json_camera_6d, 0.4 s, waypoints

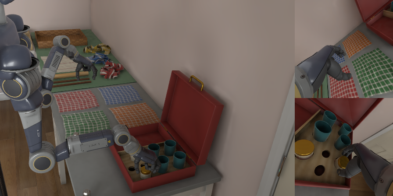R -6 315 1299, -6 88 47, 98 -5 20, 54, tips 15 12 124, 24 81 125, 6 81 126, -10 40 63, -21 39 59. L -337 -112 1643, -5 88 47, -92 14 -37, 69, tips 14 -5 124, 24 -88 126, 7 -89 125, -10 -40 66, -21 -39 60. Base. Camera 952, 5 -88 -47
{"right": {"position": [-0.006, 0.315, 1.299], "rotation": [-0.202, -0.469, 0.860, 0.978, -0.047, 0.204], "gripper": 0.054, "thumb": [0.015, 0.012, 0.124], "index": [0.024, 0.081, 0.125], "middle": [0.006, 0.081, 0.126], "ring": [-0.010, 0.040, 0.063], "little": [-0.021, 0.039, 0.059]}, "left": {"position": [-0.337, -0.112, 1.643], "rotation": [0.392, 0.447, -0.804, -0.918, 0.140, -0.370], "gripper": 0.069, "thumb": [0.014, -0.005, 0.124], "index": [0.024, -0.088, 0.126], "middle": [0.007, -0.089, 0.125], "ring": [-0.010, -0.040, 0.066], "little": [-0.021, -0.039, 0.060]}, "base": [0.000, 0.000, 0.000]}

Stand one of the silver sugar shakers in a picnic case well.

{"right": {"position": [-0.005, 0.304, 1.293], "rotation": [-0.202, -0.469, 0.860, 0.978, -0.048, 0.204], "gripper": 0.056, "thumb": [0.015, 0.011, 0.124], "index": [0.024, 0.082, 0.125], "middle": [0.007, 0.082, 0.126], "ring": [-0.010, 0.040, 0.066], "little": [-0.021, 0.039, 0.059]}, "left": {"position": [-0.337, -0.112, 1.642], "rotation": [0.392, 0.447, -0.804, -0.918, 0.140, -0.370], "gripper": 0.069, "thumb": [0.014, -0.005, 0.124], "index": [0.024, -0.088, 0.126], "middle": [0.007, -0.089, 0.125], "ring": [-0.010, -0.040, 0.066], "little": [-0.021, -0.039, 0.059]}, "base": [0.000, 0.000, 0.000]}
